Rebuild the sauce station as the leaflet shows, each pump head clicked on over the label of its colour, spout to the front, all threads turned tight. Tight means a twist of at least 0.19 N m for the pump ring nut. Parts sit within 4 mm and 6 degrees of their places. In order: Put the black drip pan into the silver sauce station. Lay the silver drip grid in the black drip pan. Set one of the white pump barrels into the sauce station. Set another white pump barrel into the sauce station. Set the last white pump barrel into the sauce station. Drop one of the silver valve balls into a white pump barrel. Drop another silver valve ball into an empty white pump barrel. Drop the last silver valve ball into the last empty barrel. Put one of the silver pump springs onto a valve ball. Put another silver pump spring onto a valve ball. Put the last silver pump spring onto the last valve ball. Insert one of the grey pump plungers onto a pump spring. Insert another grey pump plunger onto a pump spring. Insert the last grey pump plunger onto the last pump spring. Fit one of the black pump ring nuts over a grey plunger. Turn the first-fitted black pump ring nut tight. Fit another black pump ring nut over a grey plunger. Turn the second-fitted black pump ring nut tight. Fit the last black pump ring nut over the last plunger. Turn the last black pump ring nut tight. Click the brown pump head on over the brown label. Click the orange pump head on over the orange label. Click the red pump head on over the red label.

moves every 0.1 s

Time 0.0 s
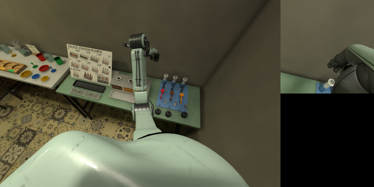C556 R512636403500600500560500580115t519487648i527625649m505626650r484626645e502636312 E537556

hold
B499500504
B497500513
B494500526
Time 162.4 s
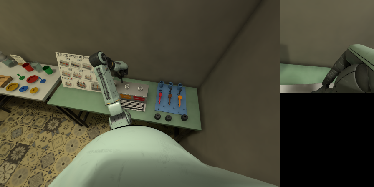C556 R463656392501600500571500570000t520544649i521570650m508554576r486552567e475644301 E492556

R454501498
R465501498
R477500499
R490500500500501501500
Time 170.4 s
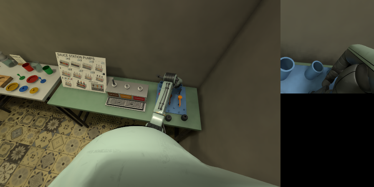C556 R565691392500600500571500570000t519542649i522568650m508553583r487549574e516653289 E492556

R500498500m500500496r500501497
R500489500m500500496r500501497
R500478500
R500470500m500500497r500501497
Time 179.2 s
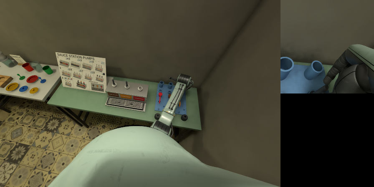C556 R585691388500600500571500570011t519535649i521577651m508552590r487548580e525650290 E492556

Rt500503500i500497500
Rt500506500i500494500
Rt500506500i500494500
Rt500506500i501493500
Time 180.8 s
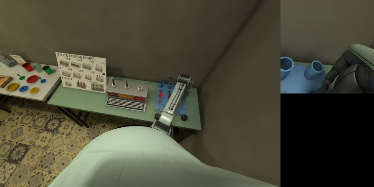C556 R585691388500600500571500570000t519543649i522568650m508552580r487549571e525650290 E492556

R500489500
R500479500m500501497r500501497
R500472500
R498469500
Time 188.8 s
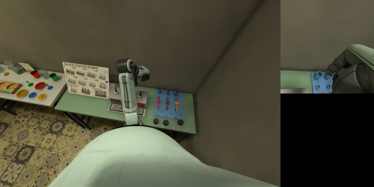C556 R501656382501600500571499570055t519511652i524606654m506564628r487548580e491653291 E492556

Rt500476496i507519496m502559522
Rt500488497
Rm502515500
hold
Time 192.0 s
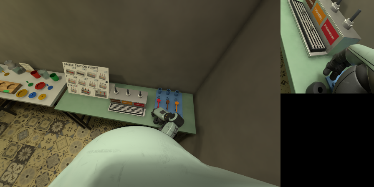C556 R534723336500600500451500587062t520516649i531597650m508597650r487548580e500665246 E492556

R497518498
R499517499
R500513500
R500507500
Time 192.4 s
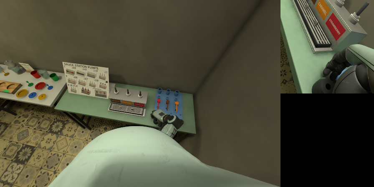C556 R534729336500600500451500587062t520516649i531597650m508597650r487548580e500665245 E492556

hold
hold
Rt500502500i500498500m500498500
Rt500505500i500495500m500495500
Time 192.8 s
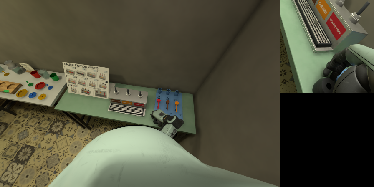C556 R534730336500600500451500587060t520517649i531596650m508596650r487548580e500665245 E492556

Rt500509500i500492500m500491500
Rt500511500i500490500m500490500
Rt500501500i500499500m500499500
Rt500507499i500496500m500497499r500500498
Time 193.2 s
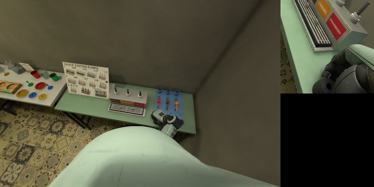C556 R534730336500600500451500587045t520524649i531589650m508588650r487548580e500665245 E492556

Rt501513497i499494499m500494498r500500496
Rt501518496i499490498m500490497
Rr500500496
Rt501515497i499490498m500491498r500500497
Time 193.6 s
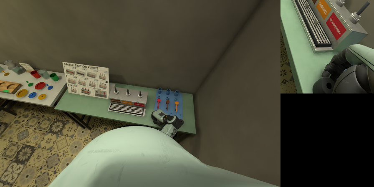C556 R534730336500600500451500587039t520528648i530586650m508586649r487548575e500665245 E492556

Rr500500497
Rr500500497
Rt501516497i499492499r500501497
R500498500
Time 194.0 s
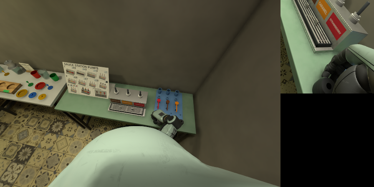C556 R534730336500600500451500587039t520527648i530586650m508586649r487549572e500665245 E492556

R500489500r500501497
R500479500
R500471500
R499467501500499500500t500515497m499493498r500501498
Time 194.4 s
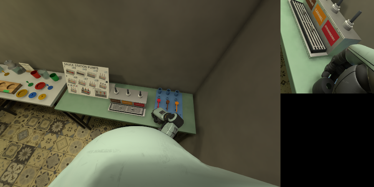C556 R534719336500600500451500587039t520528649i530586650m508586649r487550569e499665245 E492556

R493463505500496500500
R487461510499492500500t500514497i500493498r500502499
R482459513499489500500m500493498
R478457515500488501500
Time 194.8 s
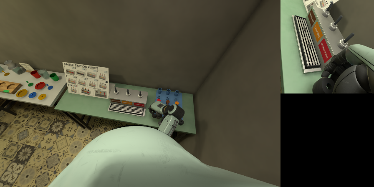C556 R527702340501600500440500580039t520528648i531586650m508586649r487552568e502665249 E492556

R475457516500487501500t500515497i499493499
R474459517499486501500
R471464520499486501500t501516497i499492499m500492498
R467471523500485501500
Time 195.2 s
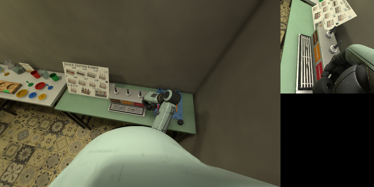C556 R515685348501600500425501566039t520528649i531586650m508586650r487552568e507663260 E492556

R466479524500483501500
R465486523500482501500t500515497
R463493524500482501500t500514497i499493499m500493498
R462498525500482501500t500513497
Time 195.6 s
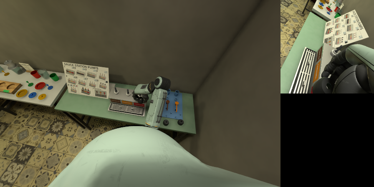C556 R499680359501600500410501543039t519528649i531586650m508586650r487552568e508660274 E492556

R461500527500482501500
R460500527500482500500t501512497i499494498
R460501527501482500500m500494498
R460501527501482501500
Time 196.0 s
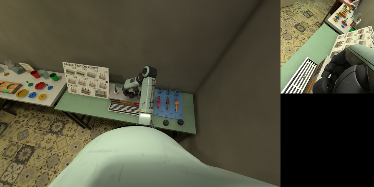C556 R482680370501600500401501516039t520527648i531586649m508586649r487552568e504654289 E492556

R460501526501482501500t501515497i499493499m500493498
R460500526501482501500t501516497m500492498
R460501527500482501500t501517497i499492499
R461501527500483500500m500491498
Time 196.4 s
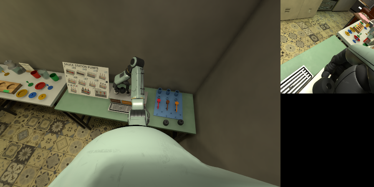C556 R466680381501600499400501492039t520528648i531586650m508586650r487552568e497644306 E492556

R464500524501484500500
R467500521501485501500
R474500517501488501500t500515497m500492498
R482499512501492500500
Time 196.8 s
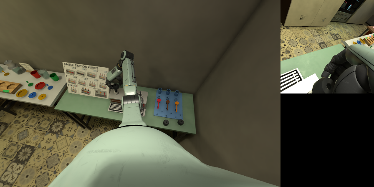C556 R451681391501600499405501468039t520527649i531585650m508586650r487552568e489630320 E492556

R491499507t500513497i499493499m500493498
R497500502501499501500
R500500500
Ri499494499
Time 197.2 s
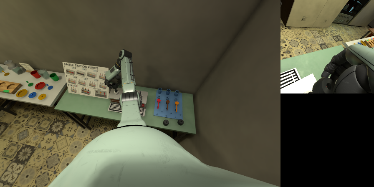C556 R450681392500600500406500466039t519527648i531585650m508586650r487552568e488627322 E492556

hold
R501507500
R501515499
R501519499
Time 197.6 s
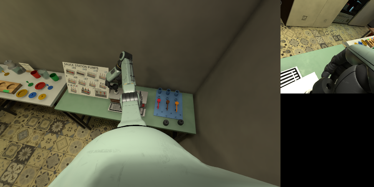C556 R450685392500600500406500466039t519527648i531586650m508586650r487552568e488628322 E492556

R501519500
R500517500
R500514500
R500515499
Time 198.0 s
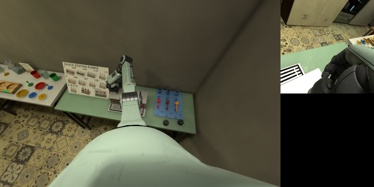C556 R450692392500600500406500466039t519527648i531586650m508586650r487552568e488627322 E492556

R500519500
R500518500
R500513500
R500507500501501500500
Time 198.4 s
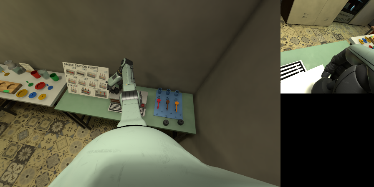C556 R450698392500600500406500466039t519527648i531585650m508585649r487552568e488626323 E492556

Rt501516497i499493499
R500506500t501517497
R500506500m500493499
hold
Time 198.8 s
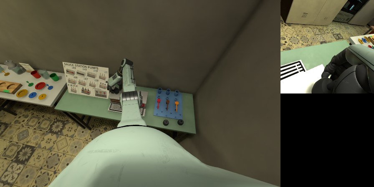C556 R450698392499600501406500467039t519526649i531585650m508585649r487552568e488627323 E492556

Rt501516497m500494499
R500504500
R500502500
R500500500t501514497i499494499
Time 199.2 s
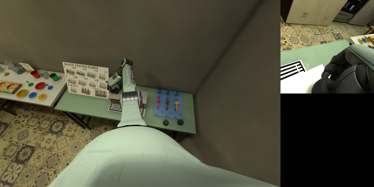C556 R450698392500600501406500467039t520527649i531585650m508585649r487552568e488627323 E492556

R499499500m500495499
R498499500
hold
R499501500
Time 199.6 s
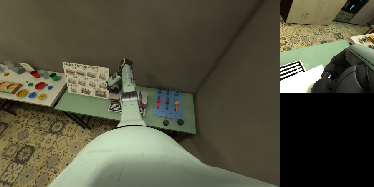C556 R450698392500600501406500467039t520527649i531585650m508585650r487552568e488627322 E492556

R500503500
R500504500
R500504500
R500503500
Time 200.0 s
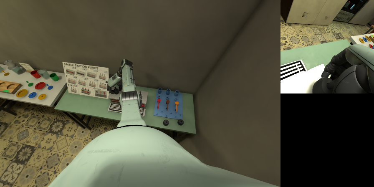C556 R449700392500600501406501467039t520527648i531585650m508585650r487552568e488627323 E492556

hold
hold
R500501501500510500500t500512498
R500501501500520500500t499509499i499495499m501495499
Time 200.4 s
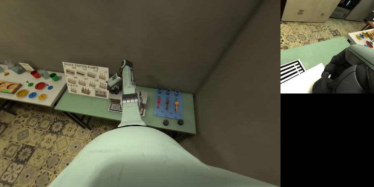C556 R450700392501600501403501477039t520527648i531586650m508585650r487552568e488629321 E492556

R500501500500524501500t498507499i499496499m501496499
R500501500500525501500t498506499m500497499
R500501500500528500500t499505499i499497499m500498499
R500501501500533500500t500504499i499498499r500499502
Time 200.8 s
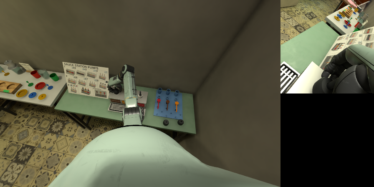C556 R449700391501600500401501511040t519526649i531586650m508586650r487552568e490642308 E492556

R500501500501537500500
R500501500501537500500t500507499i499497500m500497500
R500501500501535500500t501511498i499495499m500495499
R500501500501533500500t501513498i499494499m499494499r500500499
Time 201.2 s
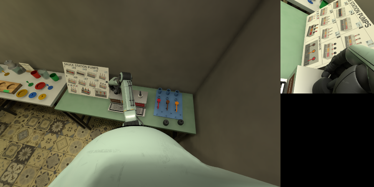C556 R449700392501600500425501566040t519526648i530586650m509586650r487551569e490652293 E492556

R500501500501532500500t501512498
R500501500500531500500t501511498r500501498
R500501500500530500500t501510499i499495499m500496499
R500501500501530500500t501509499
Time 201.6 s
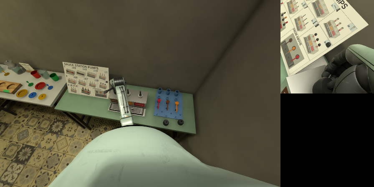C556 R449700391500600500463500593040t519526649i530586650m508585650r487552568e488656284 E492556

R500500500501530500500t501508499i500496499
R499501500500530500500
R499501500500530500500t501507499m500497499
R499501500500531499500i499497500
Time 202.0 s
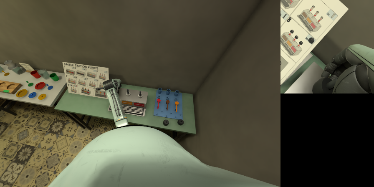C556 R449700391500600500503500600040t519526649i531586650m508586650r487552567e483656282 E492556

R499501500500532499500
R499500501500533500500r500500501
R499501501500534500500t501506499
R499501501499535499500r500499501
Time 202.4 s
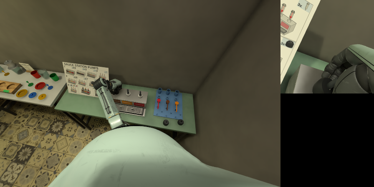C556 R449700392500600500551500586041t519526649i530586650m508586650r487552568e476653287 E492556

R499501501499537499500t502506499
R499501501499538500500r500499501
R499500500499534500500
R499500500499530500500t502508499
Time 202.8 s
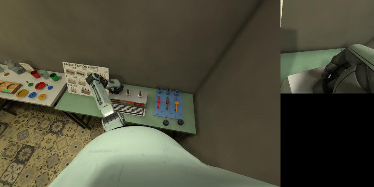C556 R449700392500600500591500541041t519526649i530586650m508586650r487551569e467643299 E492556

R499501501499529500500r500501499
R499501501499527500500t501505499i500498499m500498499
R499502501499523500500t501501500i500499500m500499500r500499500
R500503501499516500500t501499500i500501500m500501500r500499501
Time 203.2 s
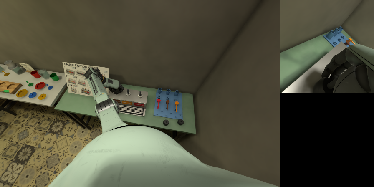C556 R449700392500600501600500508041t518526648i530586650m508587649r487551568e460629311 E492556

R500503500499500501500t501499500
R499502499499484501500t501499500i500501500
R499500498499475500500t500498500i500502500m500501500
R500500498499472500500t500496500i500504500m500504500
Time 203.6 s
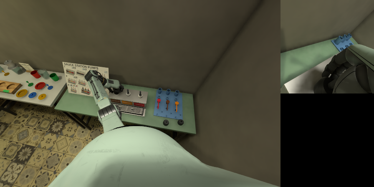C556 R449701392500600500597500524044t519524649i530587650m508588650r487550569e462635306 E492556

R500500499500471500500m500504500
R500501500500469500500
R500501500500465500500i500501500r500499504
R501501499500463501500m500499500r500499507
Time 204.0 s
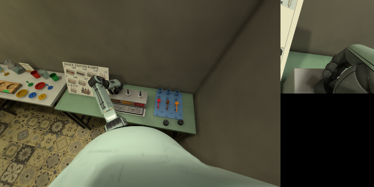C556 R449701392501600499574500567051t519521649i530591650m508592650r487550570e470647294 E492556

R501500499501463501500m500499500r500498508
R501500499501465501500r500499506
R500501499500466501500t501500500
R500501500500467501500r500500502
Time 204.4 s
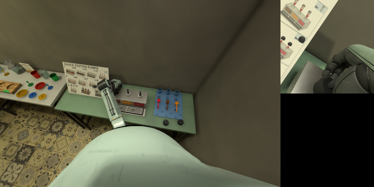C556 R449701391501600499523501597051t519521649i530591650m508591650r487548579e480655284 E492556

R501501500500469501500
R501500500500470501500
R500500500500470501500
R500500500500470501500
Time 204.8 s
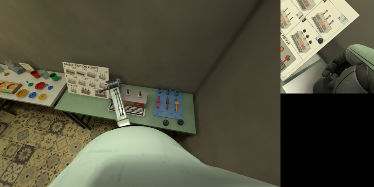C556 R449701391501600500476500597051t520521649i530591650m508591650r487548580e485657282 E492556

R501501500500470501500
R501501501500469501500
R500500501499469501500
R500500501499469501500
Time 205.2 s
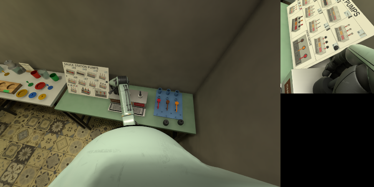C556 R449701392501600501434500576051t520521649i530591650m508591650r487548580e489655287 E492556

R500500500499469501500
R501500500499467501500
R501500501499466501500
R500499501499465501500
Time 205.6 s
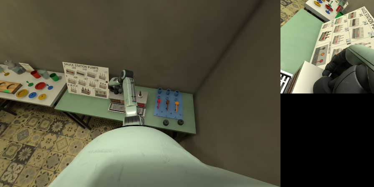C556 R449701392501600501406500534051t520521649i530591650m508591650r487548580e491649298 E492556

R500499500499467500500
R500499500499469500500
R500499500498470500500
R500498501499473500500t500503500i500496500m500497500
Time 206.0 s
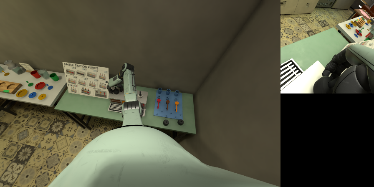C556 R450701392500600501401501487051t520521649i530591650m508591650r487548580e490637314 E492556

R500499501499476500500t500505500i500494500m500495500
R500499500499483500500m500495500
R500498499500492500500t500504500i500499500m500496500
R500499499500498500500t500501500i500498500m500499500
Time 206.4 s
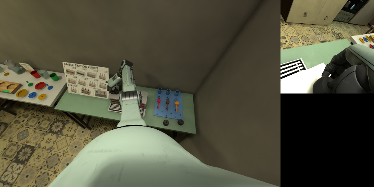C556 R450701392500600501406500466042t520525649i530587650m508586650r487548580e488626323 E492556

Rt500507499i500495499m500497499r500500498
Rt501513497i500492498m500494498r500500496
R501500500500505500500
R500500500500515500500t501512498i499492499m500493498r500500496
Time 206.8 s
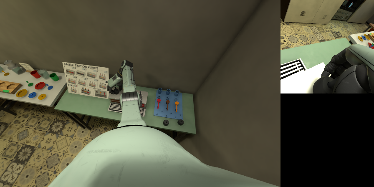C556 R450701392500600501404500472039t519527648i531586650m508586650r487548576e488627322 E492556

R500500500500522500500t501510498r500500497
R500499499500524500500r500500497
R500500500500525500500t501509499i499494499m500495499r500501497
R500500500500529500500t502508499i499495499m500496499r500501497
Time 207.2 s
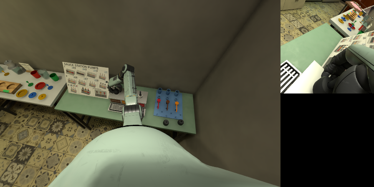C556 R449701392501600500400501504039t519527648i531585650m508585650r487549572e490640310 E492556

R501500499501534500500t502506499i499496499m500497499r500501497
R500500499501536500500t502505499i499497499m500498499r500501497
R500500499501535500500t502504499r500502499
R500500500501534500500r500501500
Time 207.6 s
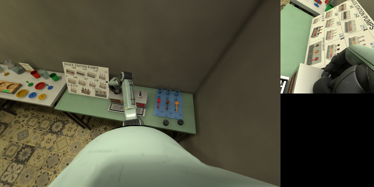C556 R449701391500600500420500560040t519526648i531585650m508586650r487551569e491651295 E492556

R500500500500533500500t502507499i500495499m500496499
R499500499500532500500t501509499i499494499m500495499
R499500499501531500500t501511499i499493499r500500499
R499500500501530499500i499494499
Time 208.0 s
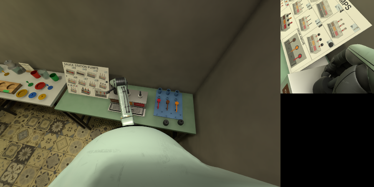C556 R449701391500600500452500588040t519526648i531585650m508585650r487551569e488656284 E492556

R499500500500530499500t502509499r499501498
R499500500500530499500t502507499i499495499m500496499
R499500500500530499500t502505499i499496499m500497499
R499500500500530499500t502504499i499497499m500498499r500499502
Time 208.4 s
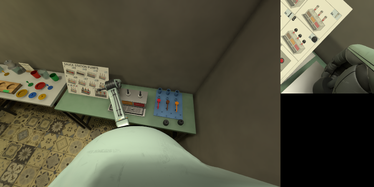C556 R449701391500600499502501600040t519526649i531585650m508585650r486552567e484657282 E492556

R499500500500530499500t502503500i500498500m500499500r501499503
R499500500500532499500r501498504
R498500500500534499500t502507499i500496499m500497499
R498500501500535499500t503506499r500500501
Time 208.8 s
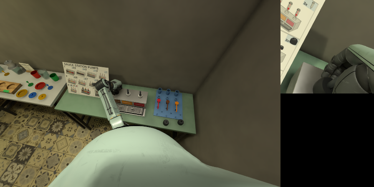C556 R449701392499600500550500587040t519526649i531585650m508586650r487550571e478654286 E492556

R499500501499536499500t503504499i499497499m500498499
R499500501499538499500
R498500501499536499500t503506499m500497500
R498499501499532499500t503509499i499496500r500500499
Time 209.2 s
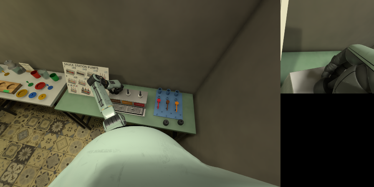C556 R449702392499600500585501553040t520526648i531585650m508585650r487550571e468645297 E492556

R499500500499529499500t503510499m500495499r500501498
R499500501499528500500r500501497
R499500501499525500500t501504499i500498499m500498499r500500499
R499500501499522500500t500499500i500500499m501500500r500499502
